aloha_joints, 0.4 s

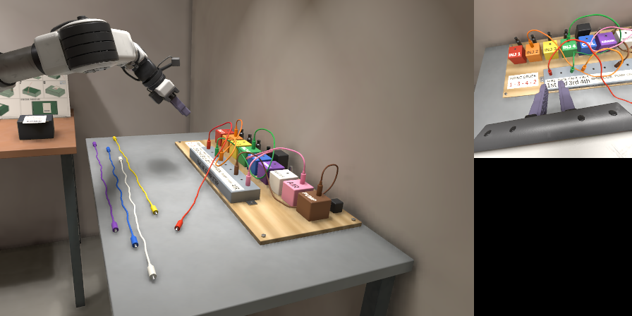R joints 18 107 -92 116 -119 72 79, 714 346 183, 63 27 -73, 44 -89 6, 21. Torso joints 625. Base. Camera 839 -816 443, 4 94 -33, 100 -2 6
[0.312, 1.872, -1.600, 2.019, -2.075, 1.264, 1.383, 0.19, 0.625, 0.000, 0.000, 0.000]

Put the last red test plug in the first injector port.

[0.472, 1.878, -1.453, 1.994, -1.734, 1.372, 0.919, 0.19, 0.625, 0.000, 0.000, 0.000]
